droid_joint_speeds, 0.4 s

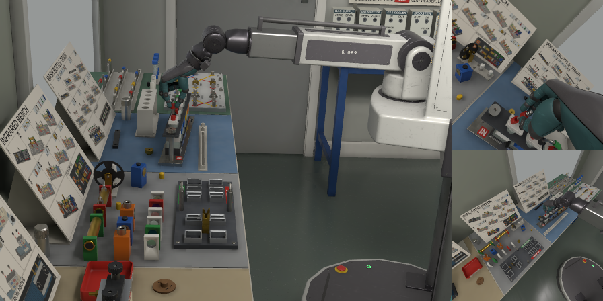R joints -21 93 114 -8 -56 10, 715 247 177, 3 -2 -100, 98 21 3, 7, tips 15 36 122, 24 58 122, 6 59 123, -8 30 69, -17 31 61. Torso joints 640. Base. Camera 61 2127 849, 23 -90 -38, -96 -26 3

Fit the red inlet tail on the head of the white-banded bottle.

[-0.02, -0.03, -0.020, -0.09, 0.10, 0.05, 1.00, 0.000, 0.000, 0.000, 0.001, 0.003, 0.002, 0.000, 0.000, 0.000, -0.001, 0.000, -0.004, 0.000, 0.000, 0.000, 0.000, 0.000, 0.000, 0.000]
